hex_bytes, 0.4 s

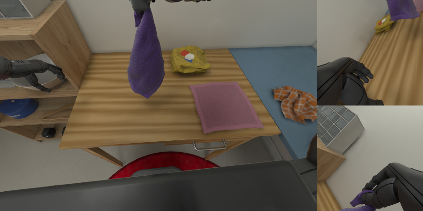R -45 112 344, -29 83 48, -43 -56 71, 0, tips 14 32 105, 19 43 106, 2 41 106, -11 38 102, -24 39 92. L -360 323 296, 6 99 9, -57 10 -82, 44, tips 12 -11 104, 18 -68 106, 3 -68 105, -10 -68 102, -23 -70 92. Base. Head -6 57. Camera 1265, 1 84 54, 100 -1 0

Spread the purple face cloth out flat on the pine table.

7B67F48057FE80C808FFF80080080080080080080080080080080080080080080081E7CB7FB7F27F880172F8008008008008008008008008008008008008008008007DC8507FF800800
